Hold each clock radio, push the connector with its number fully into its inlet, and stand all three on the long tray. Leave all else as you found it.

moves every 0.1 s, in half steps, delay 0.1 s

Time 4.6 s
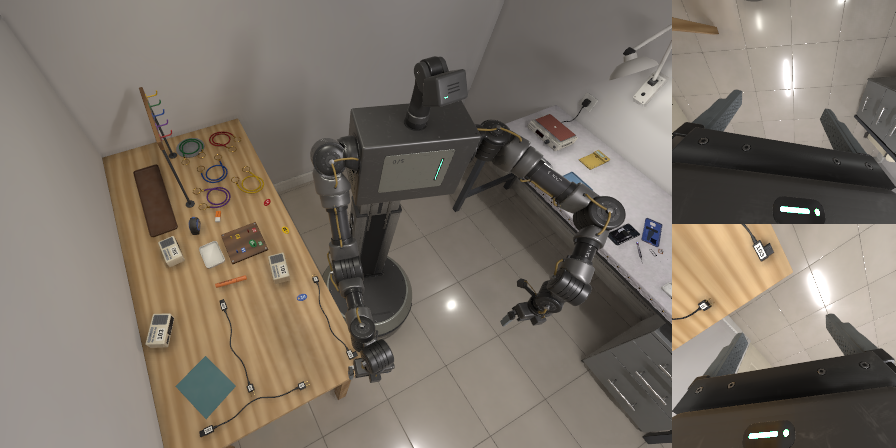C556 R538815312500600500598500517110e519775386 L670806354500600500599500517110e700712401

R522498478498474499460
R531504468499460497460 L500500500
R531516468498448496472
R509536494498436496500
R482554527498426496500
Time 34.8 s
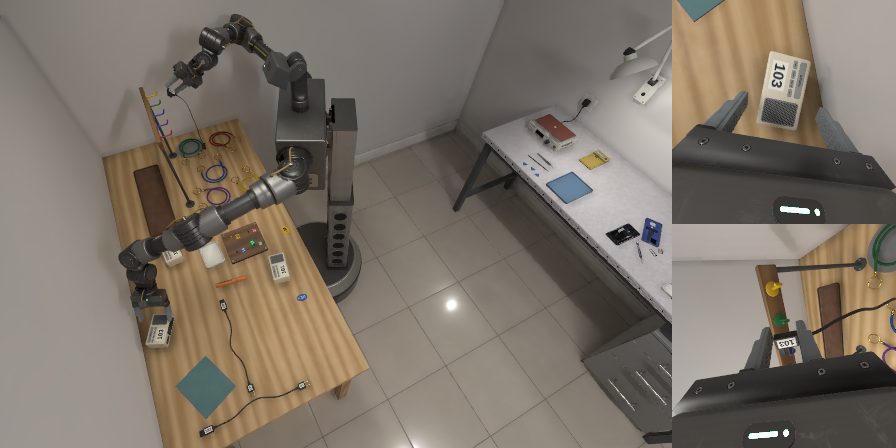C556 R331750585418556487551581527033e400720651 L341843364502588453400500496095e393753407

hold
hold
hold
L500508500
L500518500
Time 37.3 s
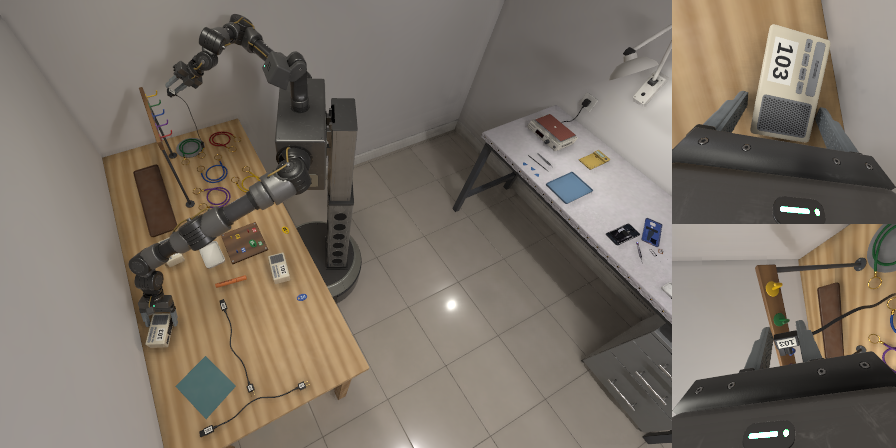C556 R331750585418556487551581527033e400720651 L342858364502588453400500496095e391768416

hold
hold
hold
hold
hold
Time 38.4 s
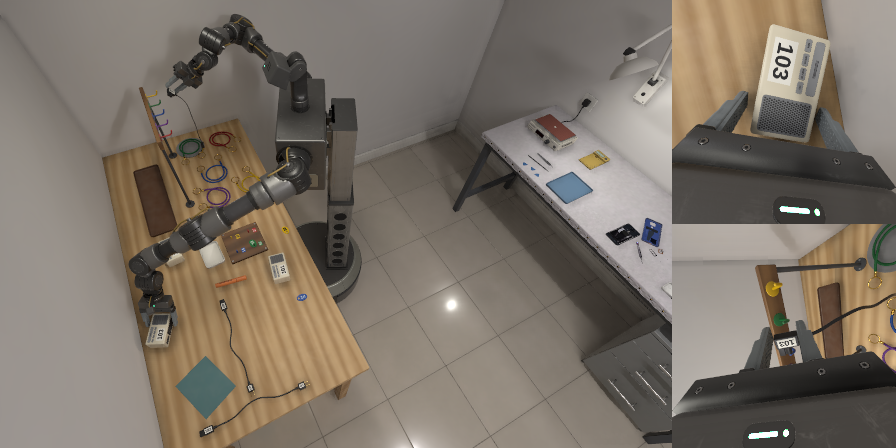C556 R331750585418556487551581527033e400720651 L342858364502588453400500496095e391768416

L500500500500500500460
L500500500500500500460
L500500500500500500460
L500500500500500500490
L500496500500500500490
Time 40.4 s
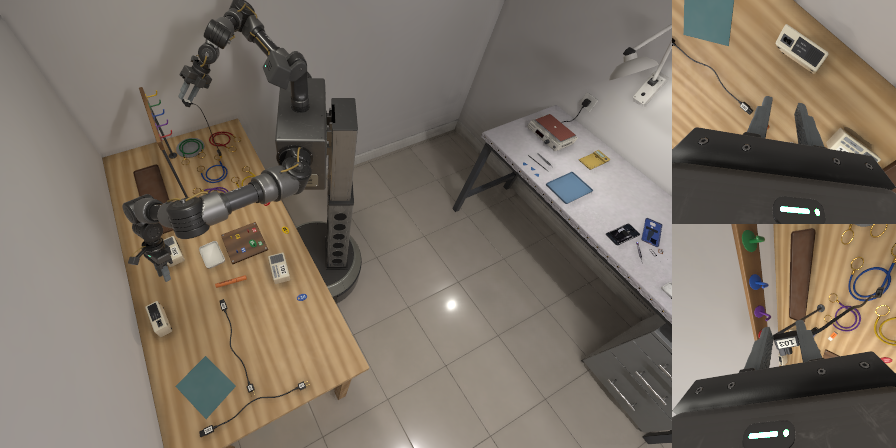C556 R351747565442574465553567552033e405702648 L353811393503593463422525558025e401721398

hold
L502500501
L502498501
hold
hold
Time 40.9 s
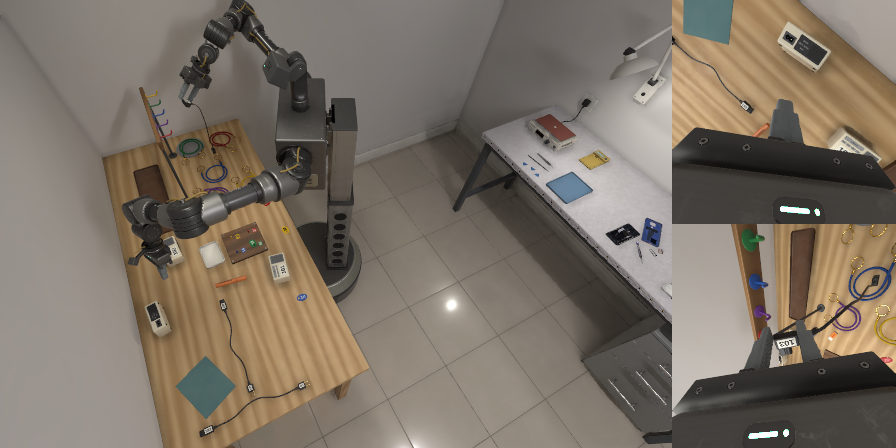C556 R351747565442574465553567552033e405702648 L353811393504593463422526558000e401721398

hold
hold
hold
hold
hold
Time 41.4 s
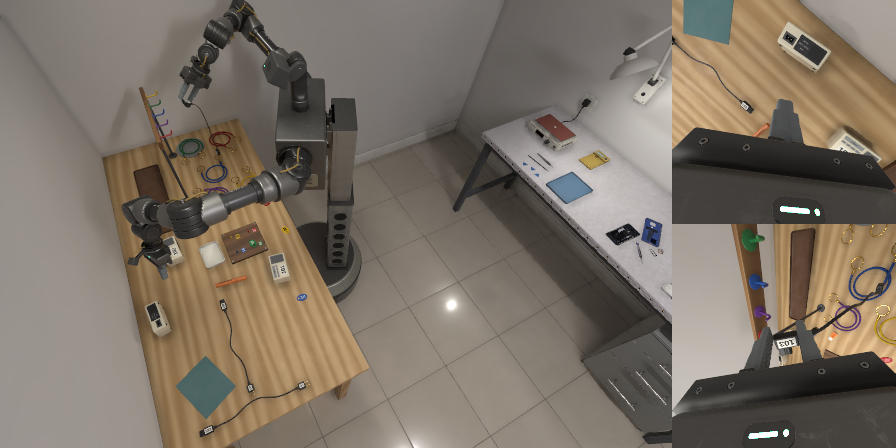C556 R351747565442574465553567552033e405702648 L353811393504593463422526558000e401720398

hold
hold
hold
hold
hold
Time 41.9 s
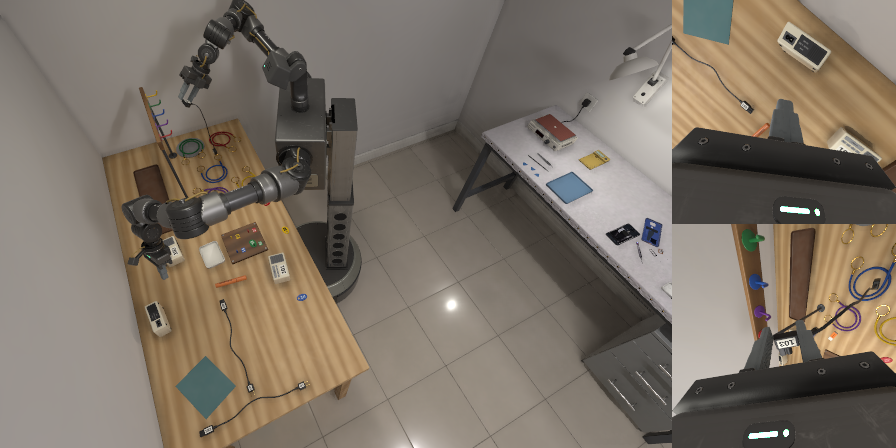C556 R351747565442574465553567552033e405702648 L353811393504593463422526558000e401720398

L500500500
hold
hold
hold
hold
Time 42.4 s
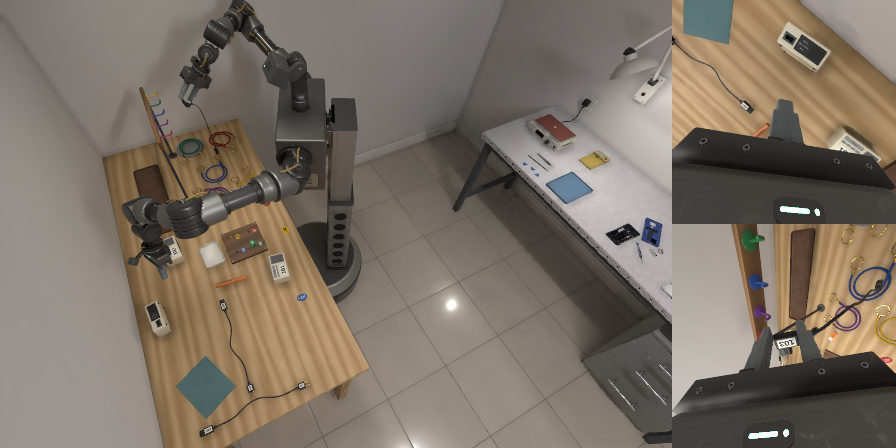C556 R351747565442574465553567552033e405702648 L353811393504593463422526558000e401721398

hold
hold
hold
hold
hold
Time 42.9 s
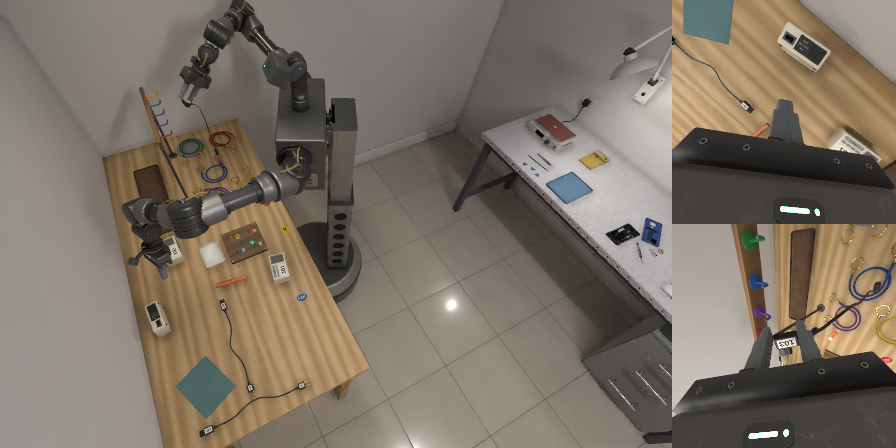C556 R351747565442574465553567552033e405702648 L353811393504593463422526558000e401721398

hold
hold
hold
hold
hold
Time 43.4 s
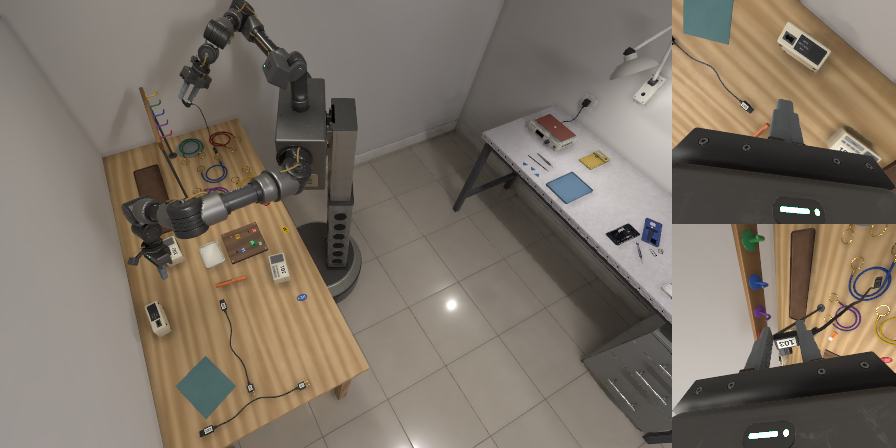C556 R351747565442574465553567552033e405702648 L353811393504593463422526558000e401721398

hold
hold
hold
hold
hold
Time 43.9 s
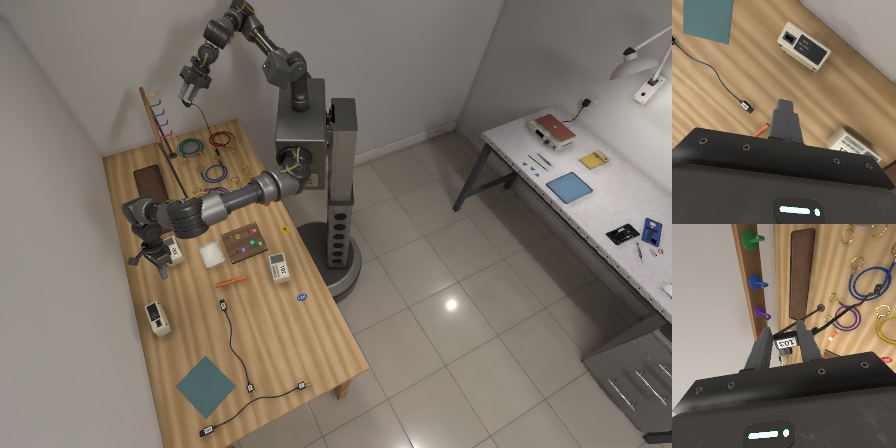C556 R351747565442574465553567552033e405702648 L353811393504593463422526558000e401721398

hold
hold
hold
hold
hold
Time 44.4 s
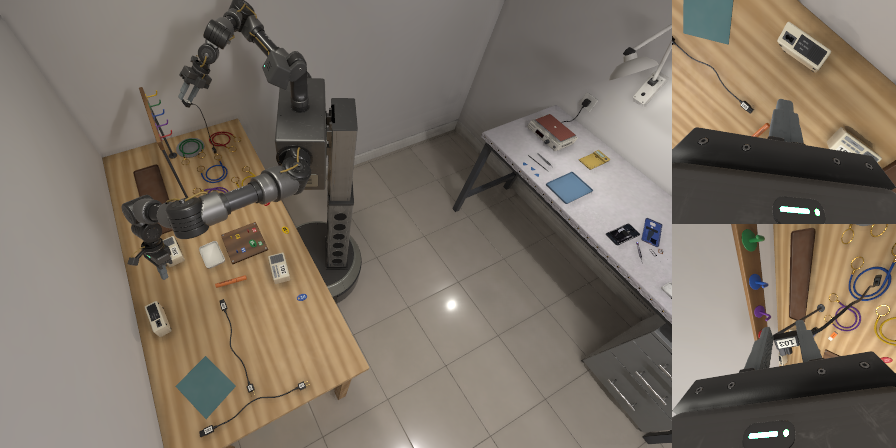C556 R351747565442574465553567552033e405702648 L353811393504593463422526558000e401721398

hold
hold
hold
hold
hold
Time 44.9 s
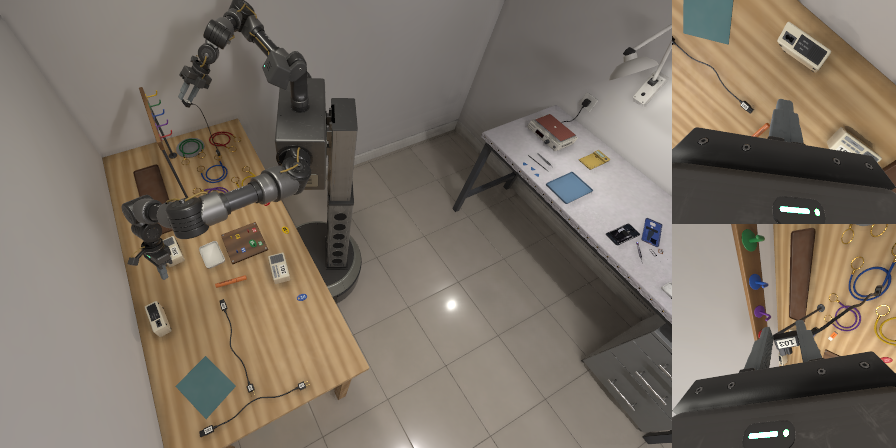C556 R351747565442574465553567552033e405702648 L353811393504593463422526558000e401721398

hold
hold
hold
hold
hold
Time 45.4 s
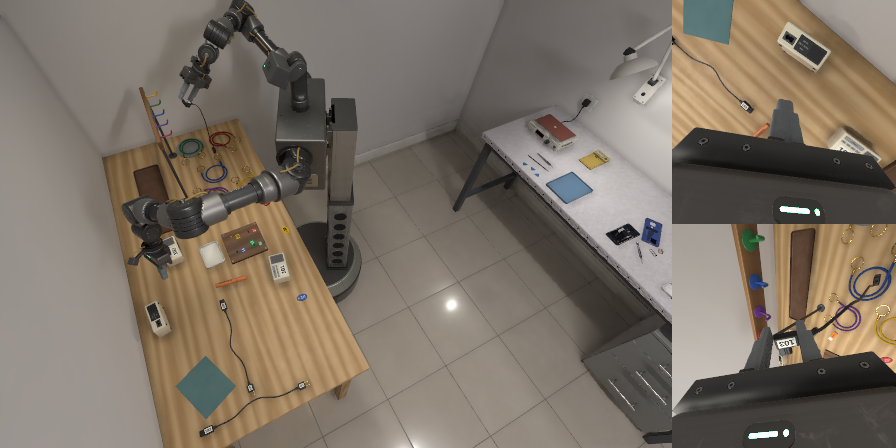C556 R351747565442574465553567552033e405702648 L353811393504593463422526558000e401721398

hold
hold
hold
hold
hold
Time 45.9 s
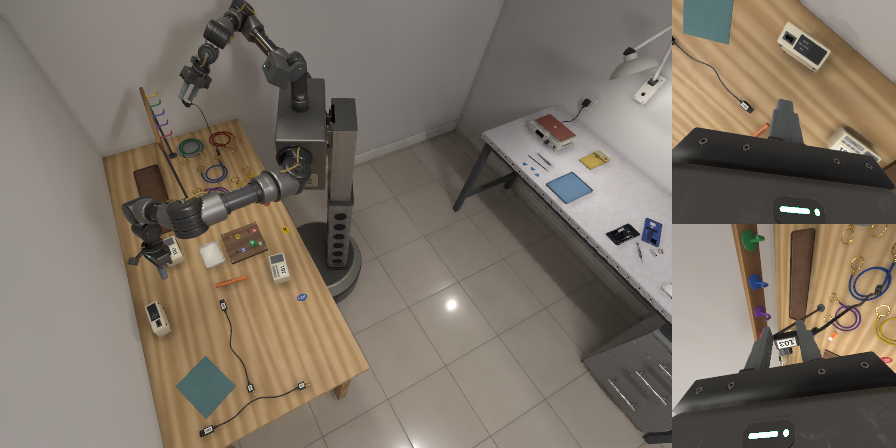C556 R351747565442574465553567552033e405702648 L353811393504593463422526558000e401721398

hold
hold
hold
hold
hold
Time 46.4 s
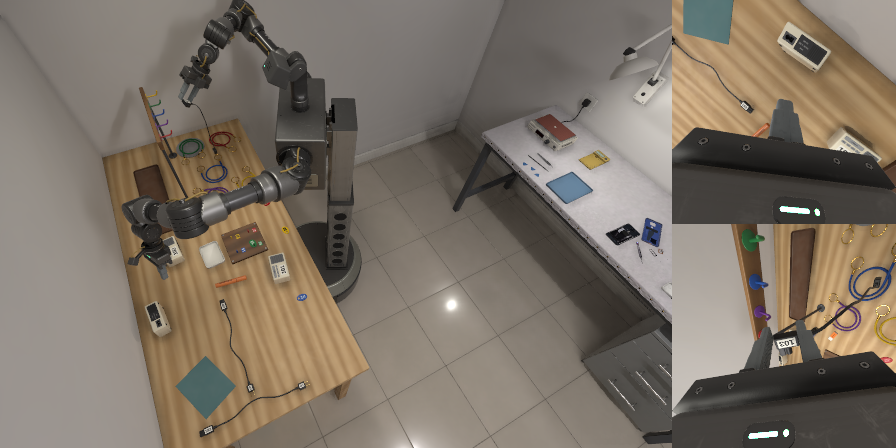C556 R351747565442574465553567552033e405702648 L353811393504593463422526558000e401721398

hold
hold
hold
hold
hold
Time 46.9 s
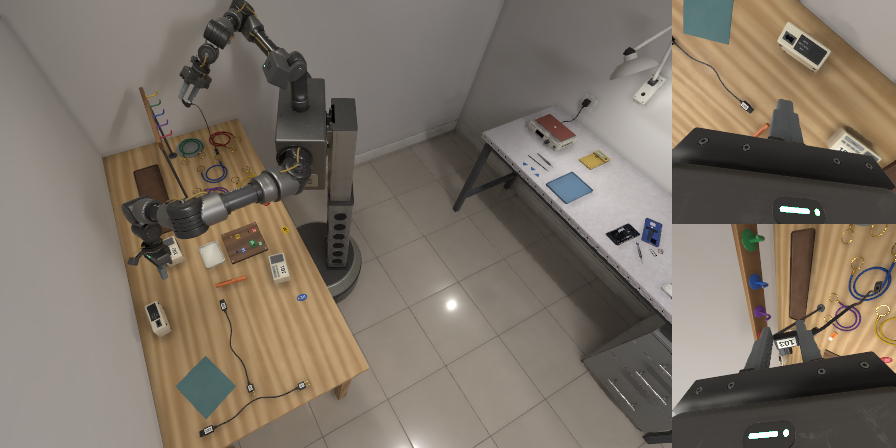C556 R351747565442574465553567552033e405702648 L353811393504593463422526558000e401721398

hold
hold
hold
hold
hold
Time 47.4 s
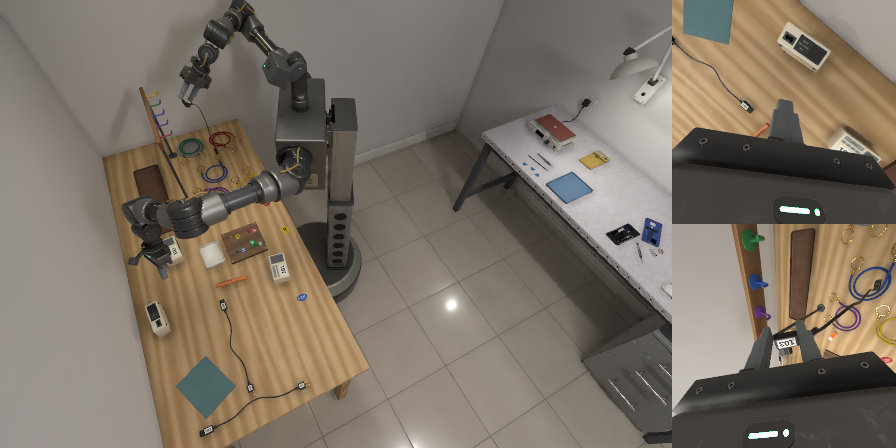C556 R351747565442574465553567552033e405702648 L353811393504593463422526558000e401721398

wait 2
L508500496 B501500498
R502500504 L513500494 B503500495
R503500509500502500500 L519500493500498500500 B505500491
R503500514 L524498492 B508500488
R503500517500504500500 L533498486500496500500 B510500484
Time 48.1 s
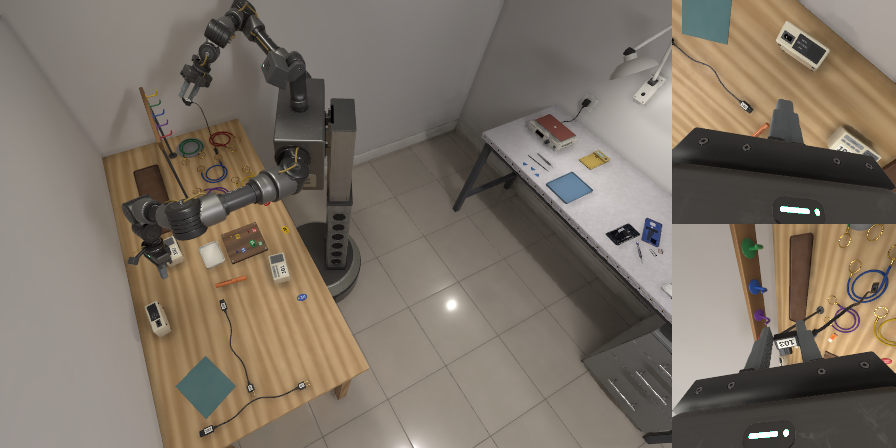C556 R351747568441574466555567551033e406702649 L353811394503593464423526559000e400720398

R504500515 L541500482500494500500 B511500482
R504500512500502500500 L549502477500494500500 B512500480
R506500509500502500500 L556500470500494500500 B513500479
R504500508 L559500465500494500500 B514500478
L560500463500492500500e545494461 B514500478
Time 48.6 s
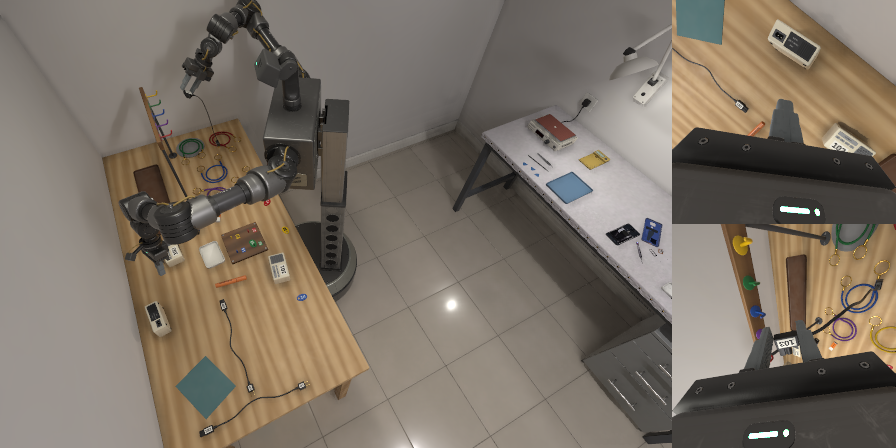C556 R350747581439574472559567545033e411703657 L350811397502593463424525560000e394720394

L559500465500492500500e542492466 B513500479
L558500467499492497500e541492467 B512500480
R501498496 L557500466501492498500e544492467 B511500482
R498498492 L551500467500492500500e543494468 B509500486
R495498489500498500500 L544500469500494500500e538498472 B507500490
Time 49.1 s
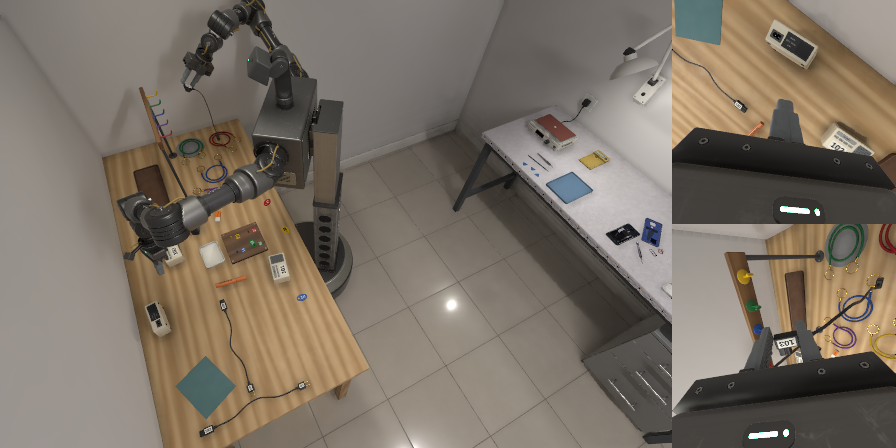C556 R347747591437574476562567541033e414703663 L349811397502593464424525560000e389719391

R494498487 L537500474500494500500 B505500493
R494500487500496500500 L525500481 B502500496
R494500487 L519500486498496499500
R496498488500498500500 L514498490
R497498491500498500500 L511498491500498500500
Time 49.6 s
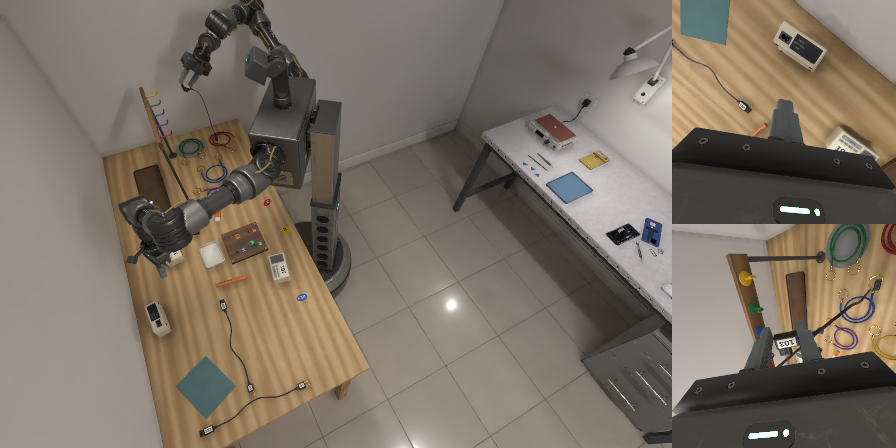C556 R345747591437574476562566541033e413703662 L352811394503593463423526558000e391720387

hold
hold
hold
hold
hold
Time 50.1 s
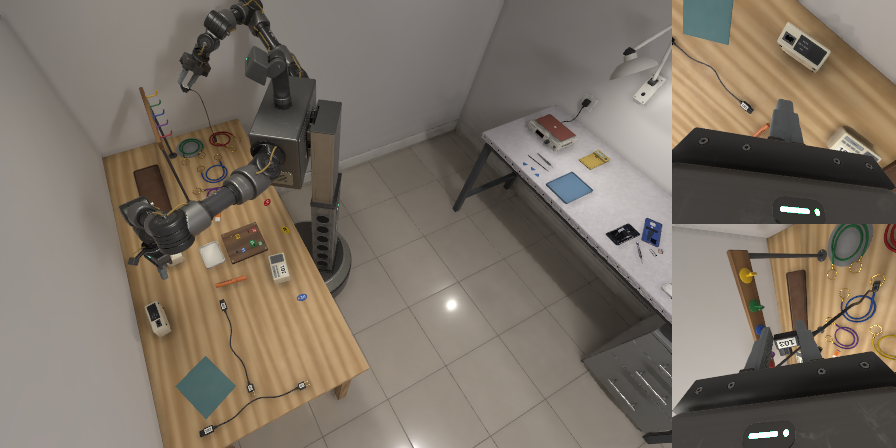C556 R345747590437574476562566542033e412703661 L353811393503593463422526558000e393720386

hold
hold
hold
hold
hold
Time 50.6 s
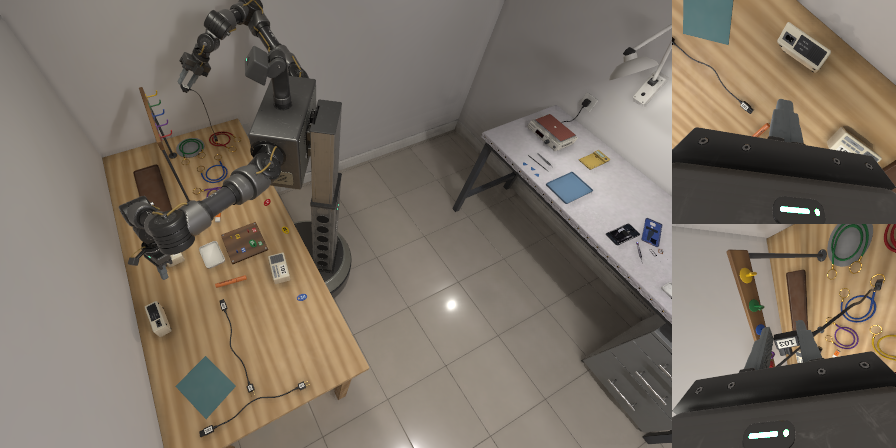C556 R345747590437574476562566542033e412703661 L353811393503593463422526558000e393720386

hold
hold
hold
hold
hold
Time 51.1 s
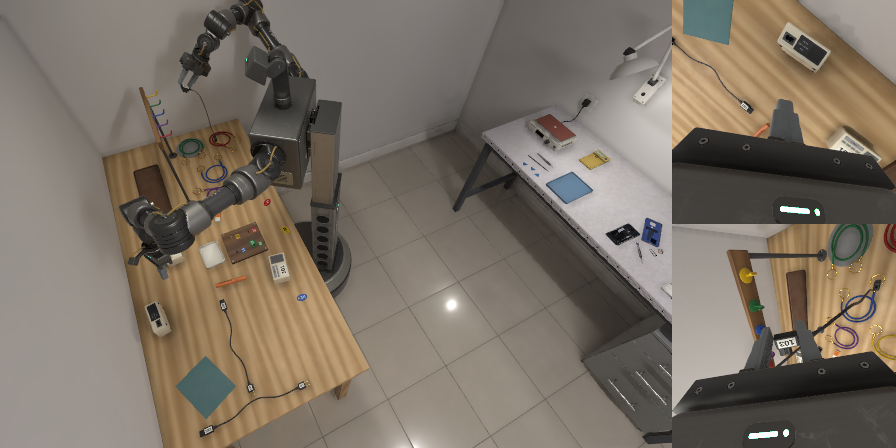C556 R345747590437574476562566542033e412703661 L353811393503593463422526558000e393720386

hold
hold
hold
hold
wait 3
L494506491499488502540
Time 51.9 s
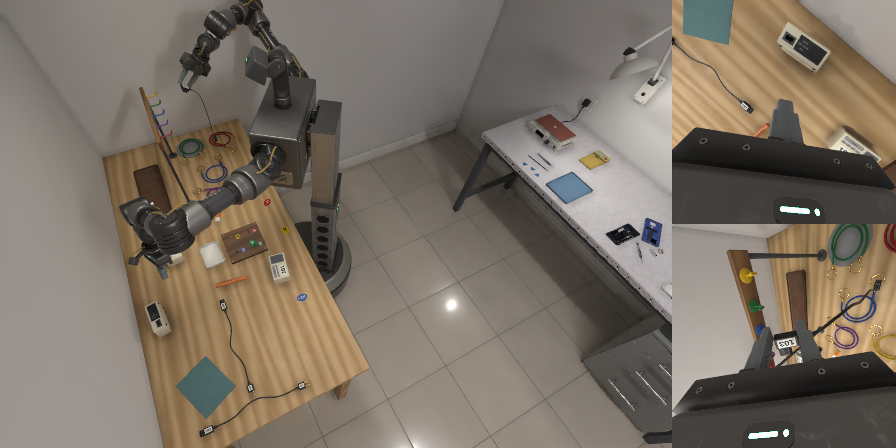C556 R345747590437574476562566542033e412703661 L353811393503593463422526558000e393720386

L486514481496474502540
L478522471494460506540
L473530465492450509540
L468540457488438511540
L467546452486430514529
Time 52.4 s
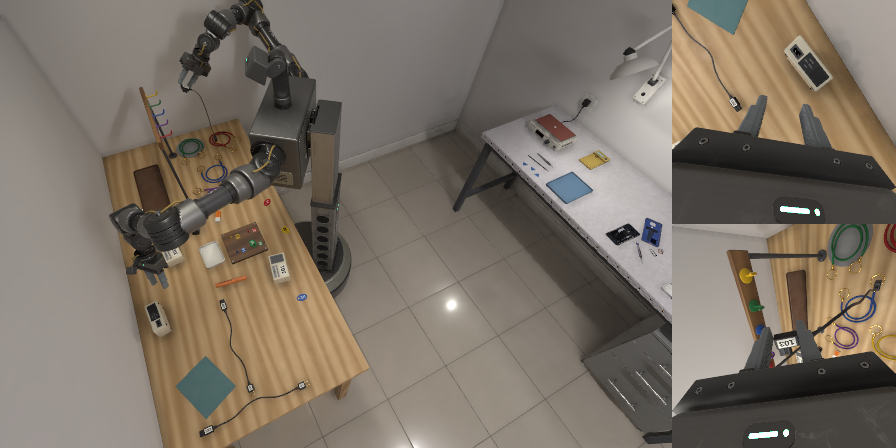C556 R345747590437574476562566542033e412703661 L348817386512591461407523527053e387722389

L468550450483430515500
L470552451482430517500e447544544
L477550458481436518500
L486544464482446517500
L492534473486460514500
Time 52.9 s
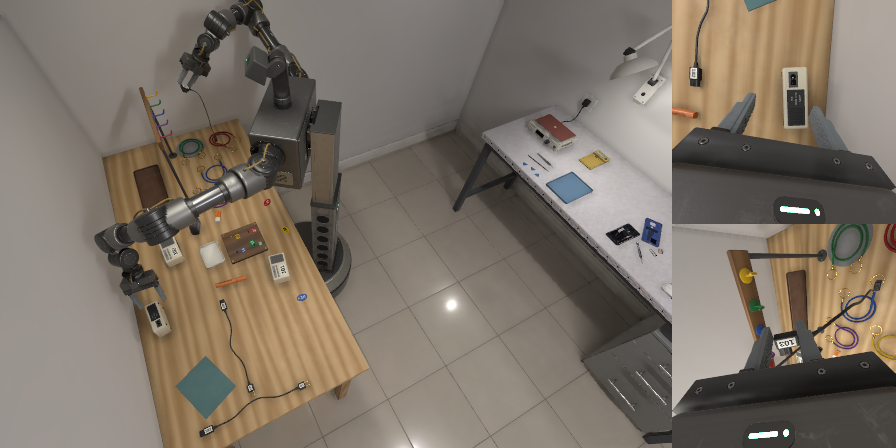C556 R345747590437574476562566542033e412703661 L341831374525588458407508463075e373733400

L494524479491472511500
L498514489494484506500
hold
hold
hold
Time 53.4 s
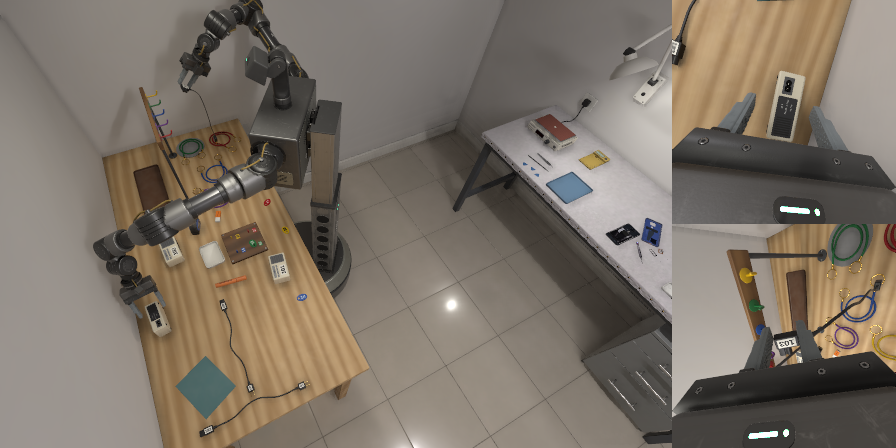C556 R345747590437574476562566542033e412703661 L339835370527586457415500447075e370741404

hold
hold
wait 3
L492504502
L485512504
L487528506
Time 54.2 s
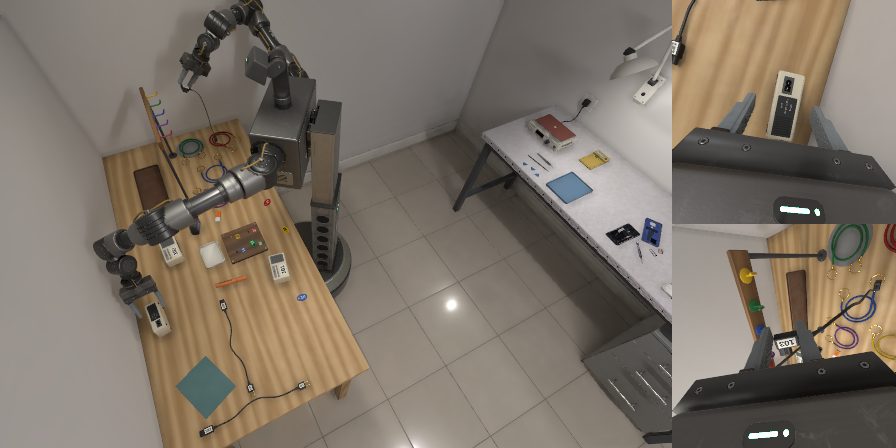C556 R345747590437574476562566542033e412703661 L339836370527586457415500447075e369741404

L493544503
L498558499
L498562499e499558516
L500552500e502554511
L501538498
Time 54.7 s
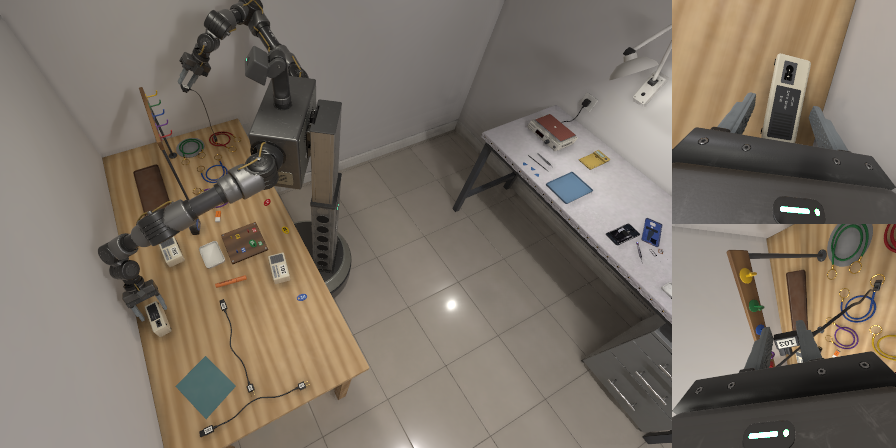C556 R345747590437574476562566542033e412703661 L337848371527586457415500447075e366752410

L500522500
L501512503
hold
hold
hold
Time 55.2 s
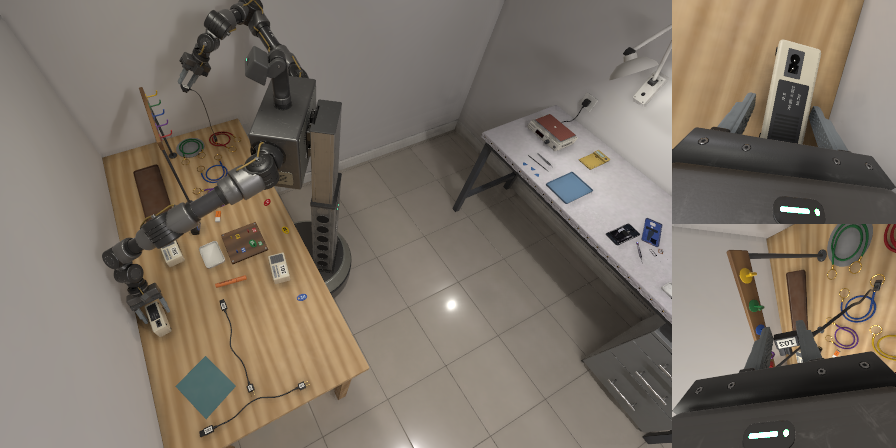C556 R345747590437574476562566542033e412703661 L337854371527586457415500447075e366758412

hold
L500500500500500500460
L500500500500500500460
L500500500500500500460
L500500500500500500460
L500500500500500500460
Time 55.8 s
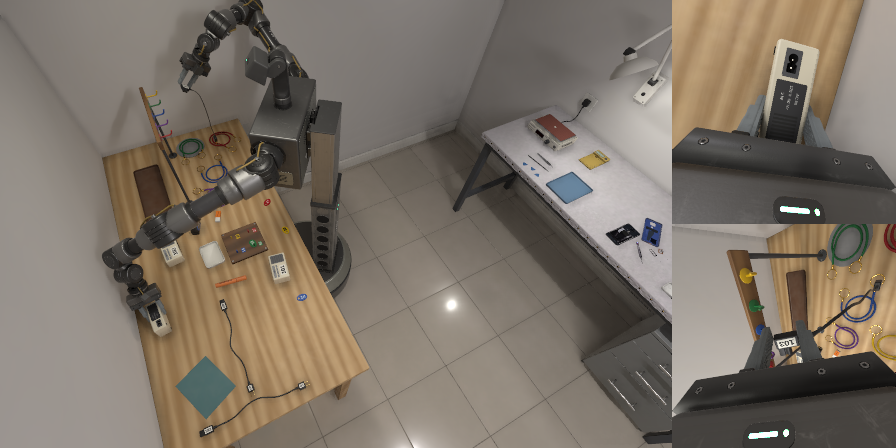C556 R345747590437574476562566542033e412703661 L337854371527586457415500447048e366758412

L500500500500500500490
L500490500500500500490
L500470500500500500490
L501444498
L502420501
L504414501501492510500
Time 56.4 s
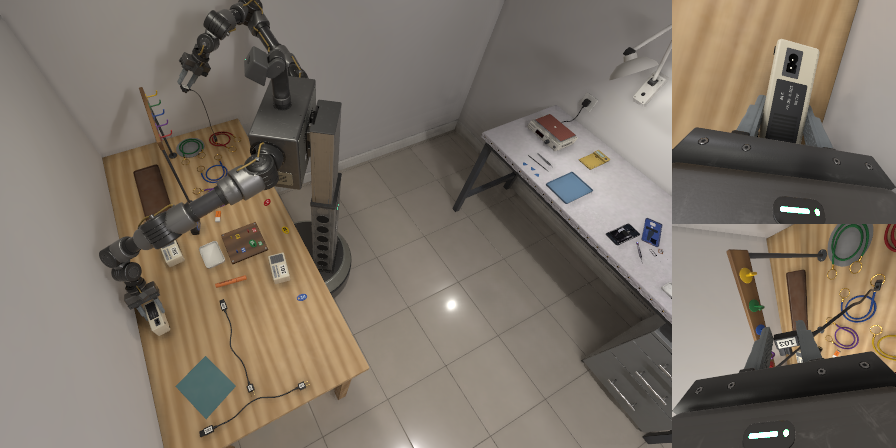C556 R344747589437574476562566542033e412703661 L337848371526586457415500447048e367753408

L506422499499478526500
L511440495499466538500
L514454493501458546500
L519466489500456550500
L523472487499456552500
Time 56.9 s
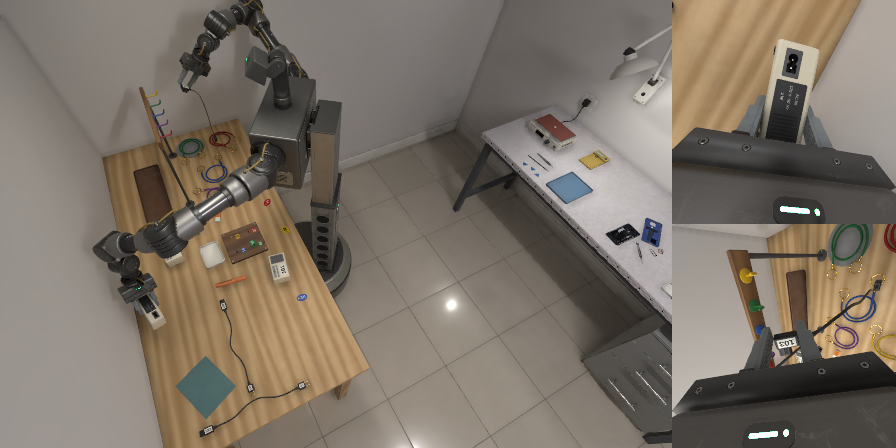C556 R345747589437574476562566542033e412703661 L339830370512592462432480430048e383738391

L526478486500456550500
L527482484500456550500
L531488482497456551500
L532492481499456552500
L532498481500458550500
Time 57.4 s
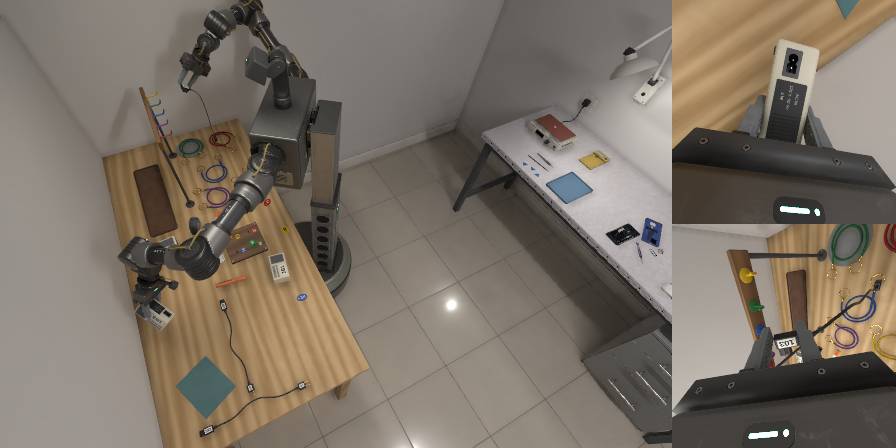C556 R345747590437574476562566542033e412703661 L346825365483590460482457411048e410740374

L532502481500458550500
L534506482499456552500
L532510481499456552500
L531514482498458549500
L527516484499460545500
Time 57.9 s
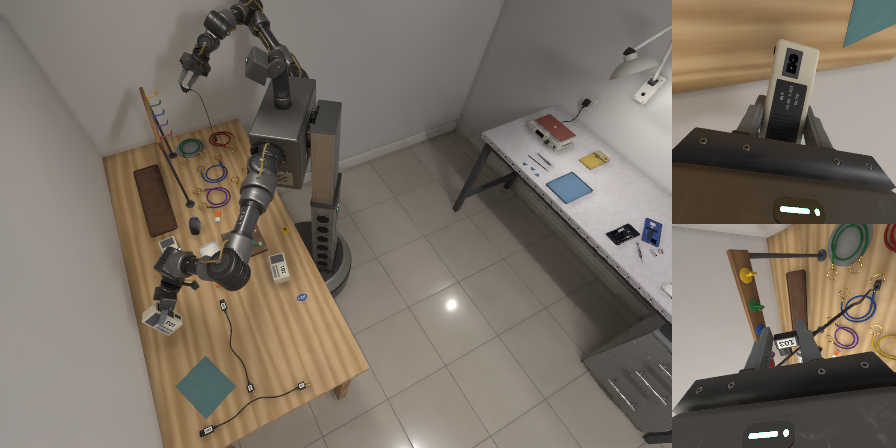C556 R345747589437574476562566542033e412703661 L354826360461576448539462416048e431745369

L522518486500464543500
L518520488499466540500e493496503
L516522491499470538500e473492504
L514528493498470535500
L512538493499474531500
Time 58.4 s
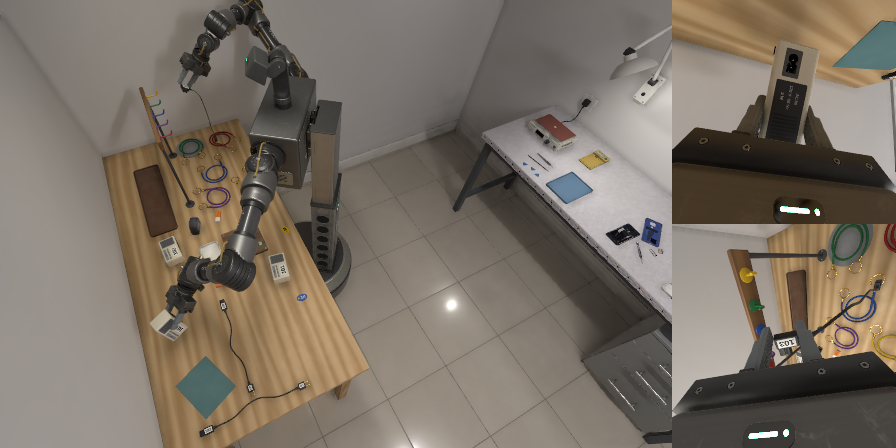C556 R345747589437574476562566542033e412703661 L359832356454558433576486436048e432745369

L505550496499482523500
L504554498499490512500e450528514
L502542501499496504500e469526511
L503524502
L502512501
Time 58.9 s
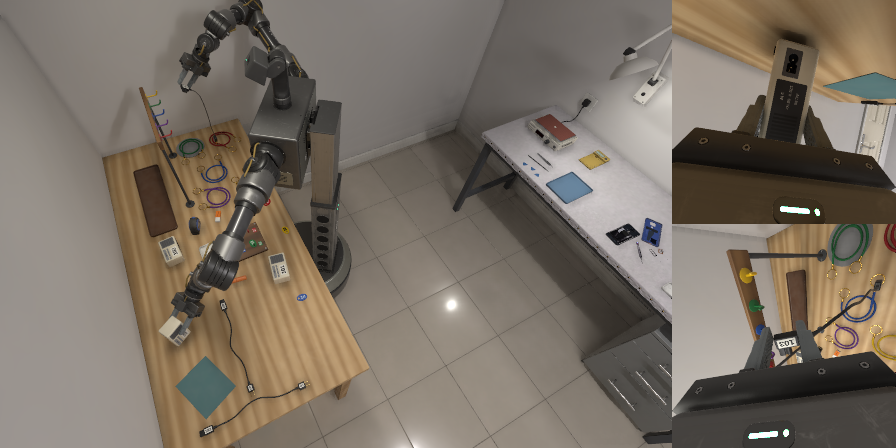C556 R345747589437574476562566542033e412703662 L361844355456550426586500449048e420751372

L501504503
L501500503
hold
L500500500
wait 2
L500502500498500499540
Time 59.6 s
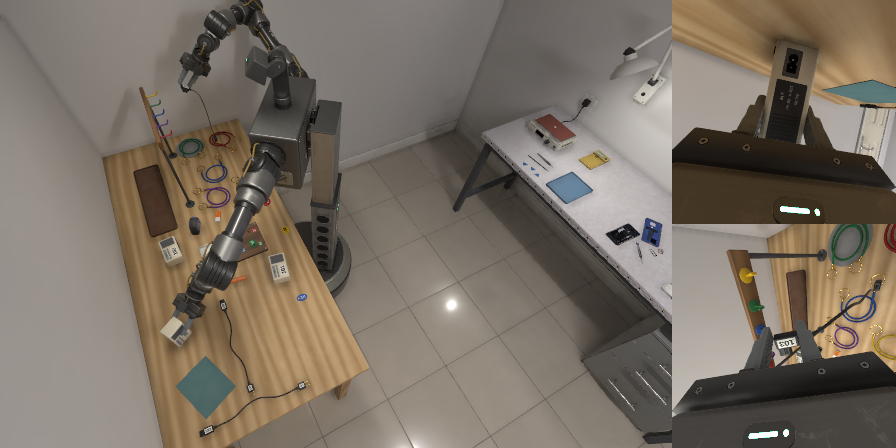C556 R345747590437574476562566542033e412703661 L361846355455550426586500449048e419752372

L500502500500500500540
L500502500500500500540
L498500499498500499540
hold
hold
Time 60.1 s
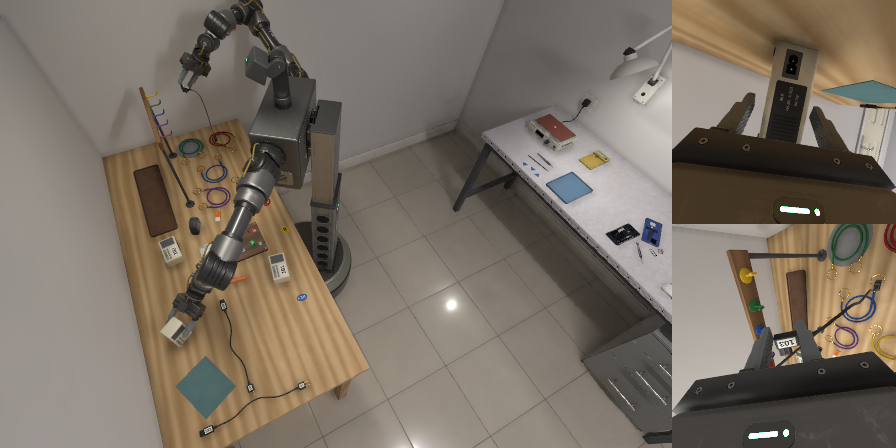C556 R345747590437574476562566542033e412703661 L361846355456550426586500449084e418752372

hold
hold
L502490501
L502474501
L502456504
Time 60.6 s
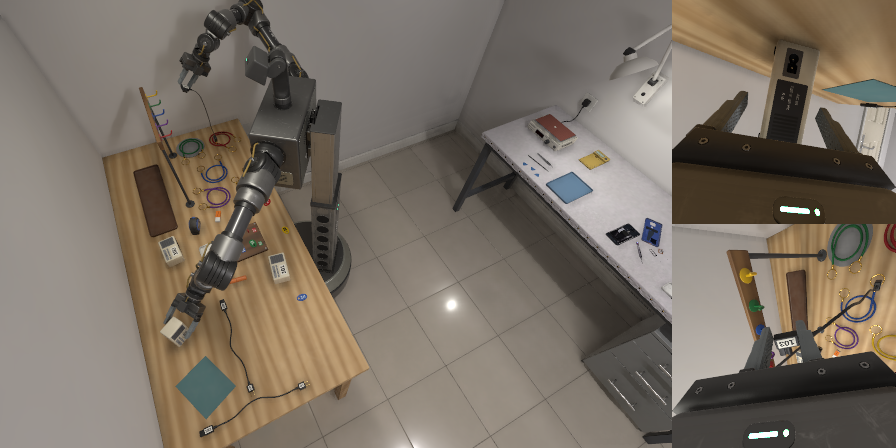C556 R345747590437574476562566542033e412703661 L361845355456550425586499449095e419752372

L504440505
L502430504
L502432504
L501448503502502501500
L500468500500504500500
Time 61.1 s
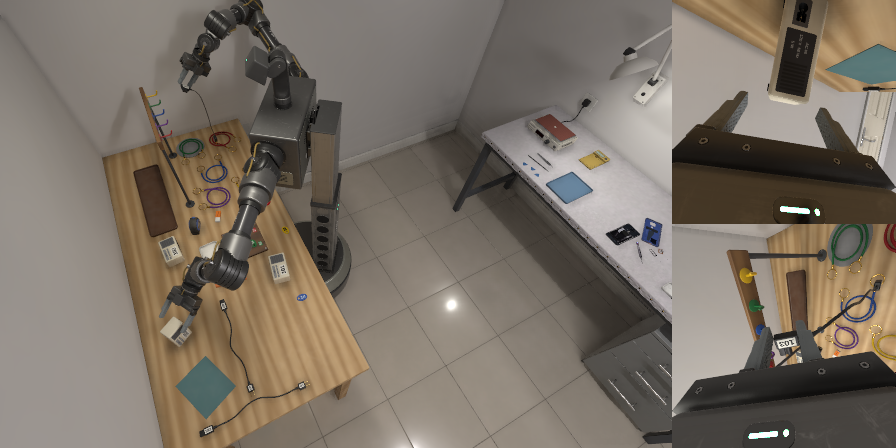C556 R345747590437574476562566542033e412703661 L362830356456550426586500448095e429745369

L500486500500508500500
L498494499500510500500
L498496499499512502500
L497494501499514502500
L497494498500522500500
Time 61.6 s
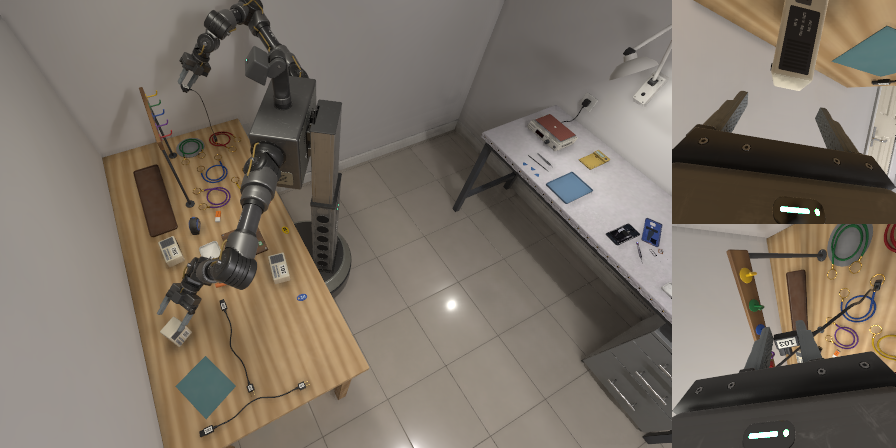C556 R345747590437574476562566542033e412703661 L362825356450550429582500442095e435741368

L492494497500532500500
L493494496499540502500
L495496497499546504500
L496496499501550503500
L496498499499550502500e529486500
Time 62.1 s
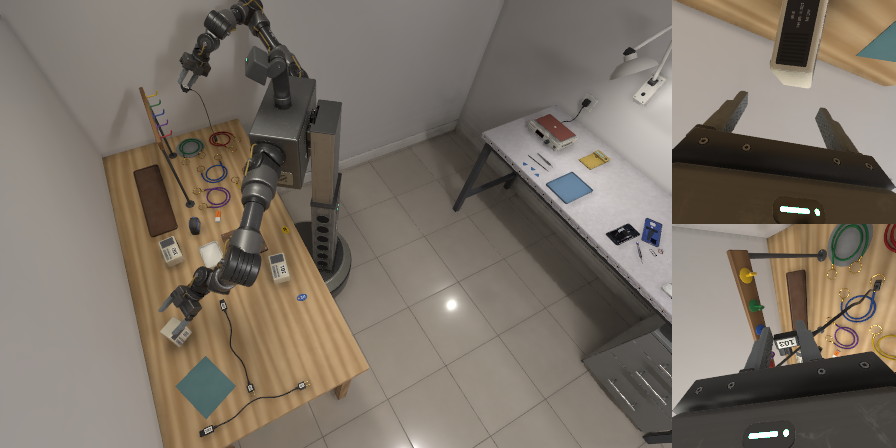C556 R345747590437574476562566542033e412703661 L360824355431549447561500421095e440736368

L496498499499548502500
L497498501501548503500
L500500500500550500500
L501500498500550500500
L500500500500550500500
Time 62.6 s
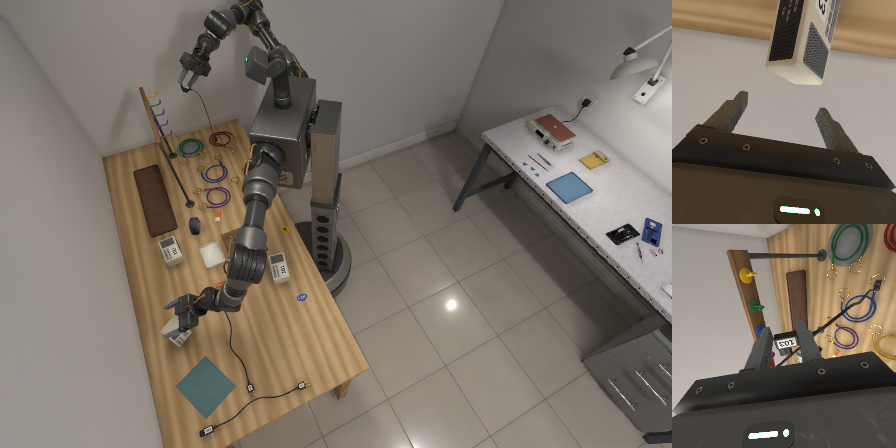C556 R345747590437574476562566542033e412703662 L359823355414548483519500402095e445733368

L502500501502550501500
L502500501501550503500
L502500501499550502500
L502500501500546500500
L503500499500538500500
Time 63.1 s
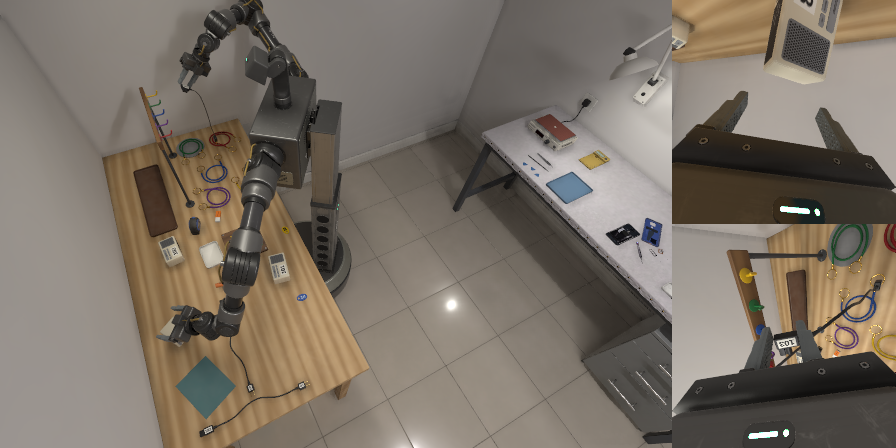C556 R345747590437574476562566542033e412703662 L360823355415547524473500404095e439738368

L503500499499528502500
L502500501499520502500
L501500506502512501500
L501500506502506501500e484526506
Le499510502
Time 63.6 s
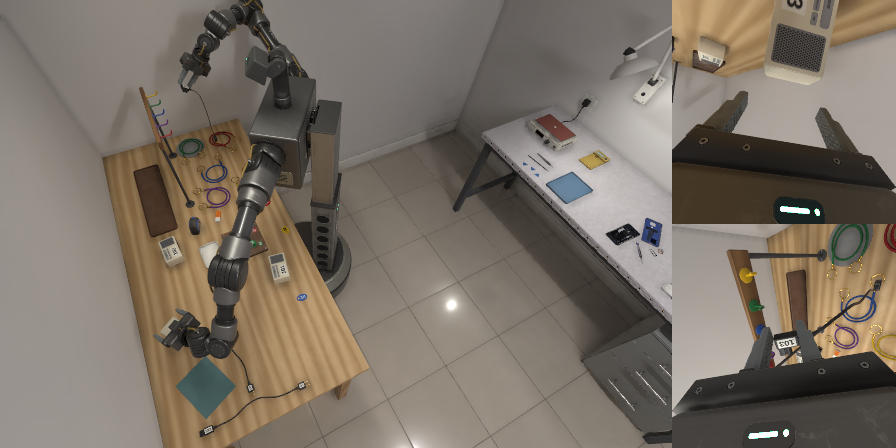C556 R345747589437574476562566542033e412703662 L360824355424548544450500414095e428751370

hold
L500498500500500500500
hold
hold
hold
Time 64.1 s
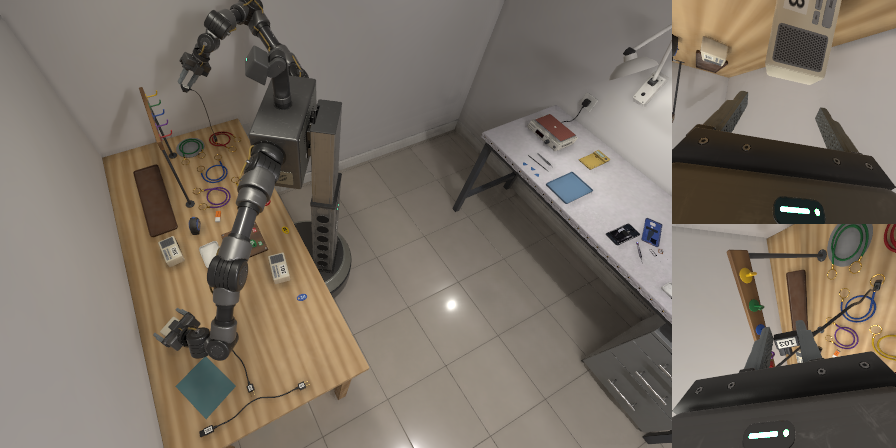C556 R345747590437574476562566542033e412703662 L360823355424547545449500414095e427752370

hold
hold
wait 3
L500504500
L500510500
L497516501
